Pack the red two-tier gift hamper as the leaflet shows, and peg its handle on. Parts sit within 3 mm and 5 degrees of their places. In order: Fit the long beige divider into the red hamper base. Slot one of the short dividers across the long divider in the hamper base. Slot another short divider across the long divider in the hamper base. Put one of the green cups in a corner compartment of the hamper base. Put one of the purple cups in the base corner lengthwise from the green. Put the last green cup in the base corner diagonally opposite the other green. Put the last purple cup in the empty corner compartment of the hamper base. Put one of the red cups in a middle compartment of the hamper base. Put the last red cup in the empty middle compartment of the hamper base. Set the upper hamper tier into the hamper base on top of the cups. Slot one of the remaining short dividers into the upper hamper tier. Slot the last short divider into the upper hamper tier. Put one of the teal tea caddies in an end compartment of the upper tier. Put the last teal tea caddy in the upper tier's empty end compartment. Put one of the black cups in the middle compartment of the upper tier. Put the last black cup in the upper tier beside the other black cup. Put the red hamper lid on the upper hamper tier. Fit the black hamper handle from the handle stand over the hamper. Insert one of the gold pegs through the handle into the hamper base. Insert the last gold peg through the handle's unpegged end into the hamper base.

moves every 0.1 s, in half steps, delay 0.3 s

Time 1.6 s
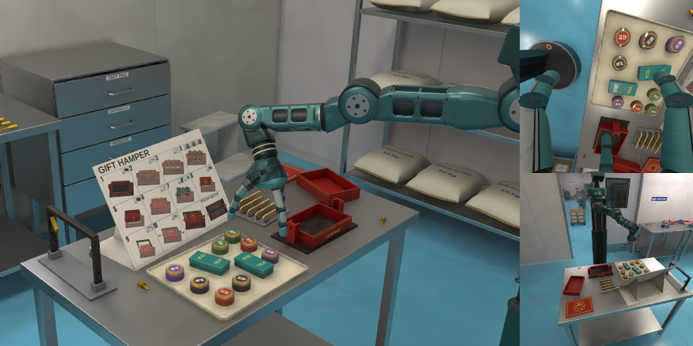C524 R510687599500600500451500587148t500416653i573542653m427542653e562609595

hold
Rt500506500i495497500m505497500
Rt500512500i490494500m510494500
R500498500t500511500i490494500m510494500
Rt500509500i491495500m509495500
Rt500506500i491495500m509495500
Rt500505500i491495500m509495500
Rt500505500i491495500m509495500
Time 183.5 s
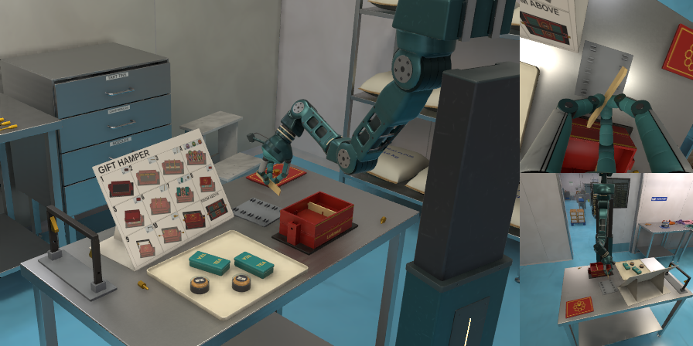C524 R517707701485596522579498561000t500489652i506503651m494503652e573663641

R513494488538450488500t501528481i472481473m522482479
R511494489539450483500t501528481i472481473m522482480
R510494491538450479500t501528481i472481473m522482480
R510494491537452476500t501528481i472481473m522482480
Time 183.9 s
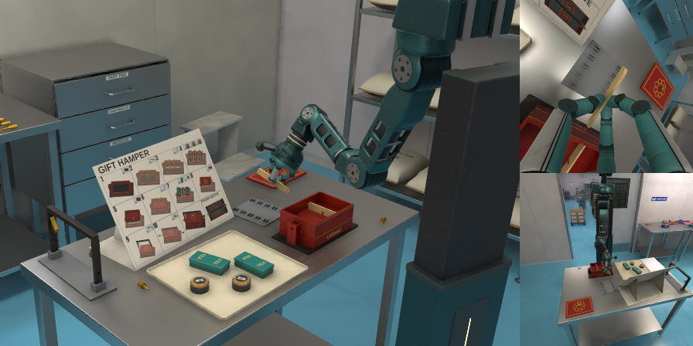C524 R521705698470585544547472584000t500489652i506503651m494503652e578668632

R510494491534454472500t501528481i472481473m522482480
R510496491533454470500t501528481i472481473m522482480
R510494491533454468500t501528481i472481473m522482481
R513494488532454466500t501528481i472481473m521482481
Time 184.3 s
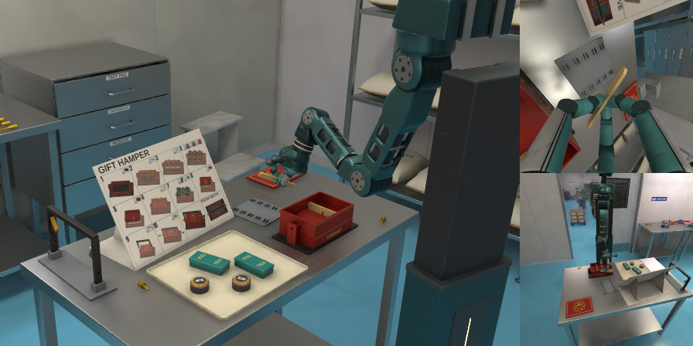C524 R523703696463575555508443582000t500489652i506503651m494503652e579671626

R515492488530454465500t501528481i472481473m521482481
R517492485527456464500t501528481i472481472m521482481
R520490482527456462500t501528481i472480472m521482481
R522488482524456460500t501528481i472480472m521482481
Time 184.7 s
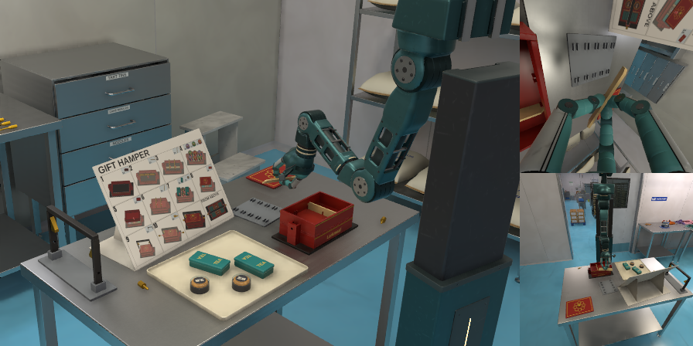C524 R526702694460570560466428561000t500489652i506503651m494503652e580672621

R523488479520456459500t501528481i472480472m521482481
R525490477517454456500t501528481i472480472m520482482
R524492475513454455500t501528481i472480472m520482482
R524494475509454456500t501528481i472480472m520482482
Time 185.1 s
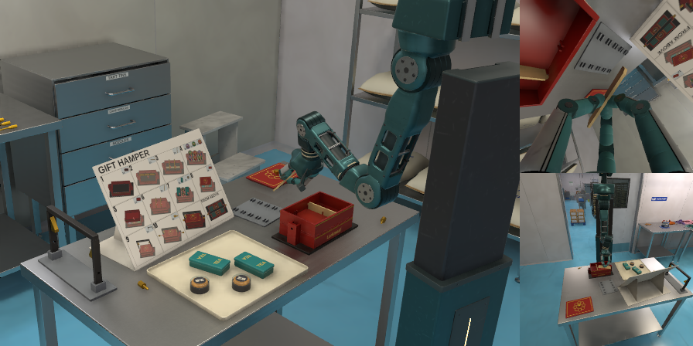C524 R530699690460569560430435529000t500489652i505503651m494503652e582674616

R523498477503454456500t501528481i472480472m520482482
R521502478498452455500t501528481i472480472m520482482
R518504476495452458500t501528481i472480472m520482483
R518508476491452459500t501528481i472480472m520482483
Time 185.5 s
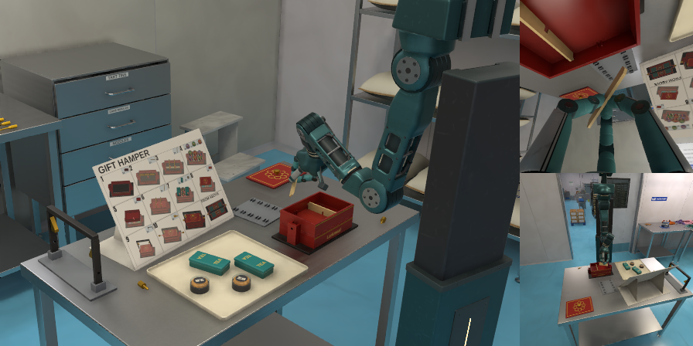C524 R536697685464576553408461494000t500489652i505503651m494503652e584674612

R517512479487450458500t501528481i472480472m519482483
R515514479483450461500t501528481i472480472m519482483
R513514480482450463500t501528481i472480471m519482483
R513516480479450466500t501528481i472480471m519482483
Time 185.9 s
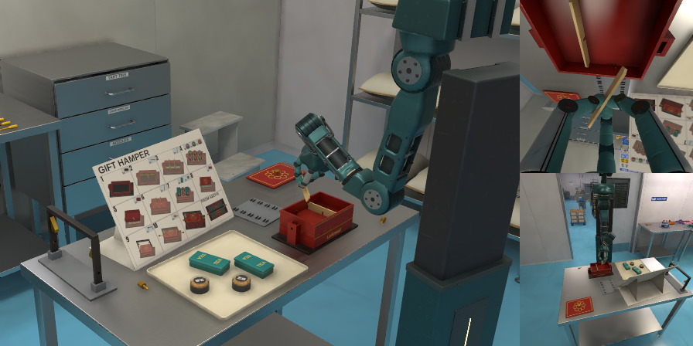C524 R540698680472587541407487464000t500489652i505503651m494503652e584675611

R512518482478454471500t501528481i472480471m519482483
R510520485479458477500t501528481i472480471m519482483
R509524487481466482500t501528481i472479471m519482483
R506526492486476487500t501528481i472479471m519482483
